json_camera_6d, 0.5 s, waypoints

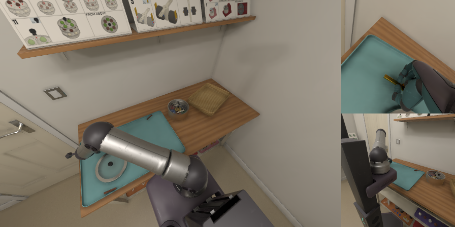R -521 264 843, 0 64 77, -30 -73 61, 0, tips 18 35 106, 19 56 108, 7 44 64, -10 42 58, -22 41 52. Base. Camera 1705, 0 -64 -77
{"arm": {"position": [-0.521, 0.264, 0.843], "rotation": [-0.953, 0.229, -0.196, -0.302, -0.733, 0.609], "gripper": 0.000, "thumb": [0.018, 0.035, 0.106], "index": [0.019, 0.056, 0.108], "middle": [0.007, 0.044, 0.064], "ring": [-0.010, 0.042, 0.058], "little": [-0.022, 0.041, 0.052]}, "base": [0.000, 0.000, 0.000]}

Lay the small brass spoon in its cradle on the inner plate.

{"arm": {"position": [-0.518, 0.251, 0.829], "rotation": [-0.953, 0.230, -0.195, -0.301, -0.733, 0.610], "gripper": 0.000, "thumb": [0.018, 0.039, 0.105], "index": [0.019, 0.053, 0.106], "middle": [0.007, 0.044, 0.065], "ring": [-0.010, 0.041, 0.058], "little": [-0.021, 0.041, 0.052]}, "base": [0.000, 0.000, 0.000]}
